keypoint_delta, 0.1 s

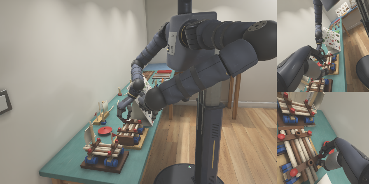R -115 521 1006, 0 100 0, -93 0 -36, 14, tips 15 33 125, 23 65 126, 6 59 125, -10 43 56, -22 42 51. L 34 352 704, -5 92 39, 12 39 -91, 20, tips 15 -29 125, 23 -64 125, 7 -65 125, -10 -40 66, -21 -39 60. Base. Camera 620, -2 33 94, 100 7 0

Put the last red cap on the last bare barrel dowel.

R500500500507500503493500497t500496500i500501499m500505500r500500504l500499504 L500500500500498504501502496t500500500m500500500r500500500l501500499 B500500500
